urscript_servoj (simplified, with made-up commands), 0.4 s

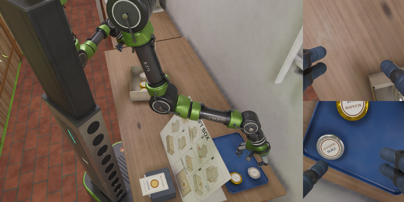R joints 64 8 78 -19 -51 -145, 276 -670 110, 3 3 -100, 1 100 3, 66, tips 0 -42 146, 12 41 147, -12 41 147. L joints 19 -9 103 37 -75 81, 484 301 164, 31 18 -93, 38 -92 -6, 69, tips 0 44 145, 12 -43 147, -12 -42 147. Torso joints 804. Base. Camera -351 -675 1052, 49 46 -74, 65 -76 -4
right: servoj([1.1144, 0.1379, 1.3548, -0.3355, -0.8930, -2.5362])
right: rq_move(121)
right: set_thumb([0.000, -0.042, 0.146])
right: set_index([0.012, 0.041, 0.147])
right: set_middle([-0.012, 0.041, 0.147])
left: servoj([0.3308, -0.1512, 1.7942, 0.6503, -1.3171, 1.4223])
left: rq_move(115)
left: set_thumb([0.000, 0.044, 0.145])
left: set_index([0.012, -0.043, 0.147])
left: set_middle([-0.012, -0.042, 0.147])
set_torso([0.804])
set_base([0.000, 0.000, 0.0000])

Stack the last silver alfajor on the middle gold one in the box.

right: servoj([1.1806, 0.2126, 1.2532, -0.3643, -0.8353, -2.4855])
right: rq_move(120)
right: set_thumb([0.000, -0.043, 0.146])
left: servoj([0.3311, -0.1505, 1.7932, 0.6493, -1.3172, 1.4222])
left: rq_move(113)
left: set_index([0.012, -0.044, 0.147])
left: set_middle([-0.012, -0.044, 0.147])
set_base([0.000, 0.000, 0.0003])
